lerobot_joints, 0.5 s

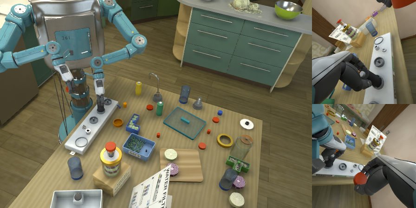R joints 66 37 -74 129 37 -92 72, 412 -98 235, 0 0 -100, 99 17 0, 34, tips 15 18 124, 21 68 125, 4 67 124. L joints 66 25 -93 108 24 -79 87, 446 47 122, 2 -1 -100, -100 7 -2, 29, tips 11 -22 124, 19 -66 125, 5 -67 125. Torso joints 437. Base. Camera 1503 -185 1146, -63 36 -69, 42 90 9
{"right_j1.pos": 65.9, "right_j2.pos": 37.3, "right_j3.pos": -74.1, "right_j4.pos": 128.7, "right_j5.pos": 36.8, "right_j6.pos": -92.2, "right_j7.pos": 72.3, "right_grip.pos": 36, "right_thumb_x.pos": 15.3, "right_thumb_y.pos": 18.1, "right_thumb_z.pos": 124.3, "right_index_x.pos": 21.0, "right_index_y.pos": 68.2, "right_index_z.pos": 125.4, "right_middle_x.pos": 3.9, "right_middle_y.pos": 67.0, "right_middle_z.pos": 124.4, "left_j1.pos": 65.9, "left_j2.pos": 25.5, "left_j3.pos": -93.3, "left_j4.pos": 107.8, "left_j5.pos": 24.3, "left_j6.pos": -78.5, "left_j7.pos": 86.7, "left_grip.pos": 31, "left_thumb_x.pos": 11.1, "left_thumb_y.pos": -22.2, "left_thumb_z.pos": 123.8, "left_index_x.pos": 18.8, "left_index_y.pos": -66.2, "left_index_z.pos": 125.0, "left_middle_x.pos": 4.8, "left_middle_y.pos": -67.2, "left_middle_z.pos": 125.0, "t1.pos": 437.3, "forward.pos": 0.0, "left.pos": 0.0, "turn_left.pos": 0.0}

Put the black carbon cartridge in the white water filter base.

{"right_j1.pos": 66.1, "right_j2.pos": 37.2, "right_j3.pos": -73.9, "right_j4.pos": 128.6, "right_j5.pos": 37.0, "right_j6.pos": -92.3, "right_j7.pos": 72.3, "right_grip.pos": 21, "right_thumb_x.pos": 17.4, "right_thumb_y.pos": 40.2, "right_thumb_z.pos": 119.3, "right_index_x.pos": 20.2, "right_index_y.pos": 55.2, "right_index_z.pos": 122.0, "right_middle_x.pos": 4.5, "right_middle_y.pos": 60.2, "right_middle_z.pos": 122.2, "left_j1.pos": 66.6, "left_j2.pos": 25.6, "left_j3.pos": -94.5, "left_j4.pos": 107.9, "left_j5.pos": 25.1, "left_j6.pos": -78.4, "left_j7.pos": 87.3, "left_grip.pos": 15, "left_thumb_x.pos": 14.3, "left_thumb_y.pos": -43.4, "left_thumb_z.pos": 117.7, "left_index_x.pos": 19.3, "left_index_y.pos": -52.1, "left_index_z.pos": 120.1, "left_middle_x.pos": 3.8, "left_middle_y.pos": -59.6, "left_middle_z.pos": 122.3, "t1.pos": 435.9, "forward.pos": -0.2, "left.pos": 0.1, "turn_left.pos": 0.0}
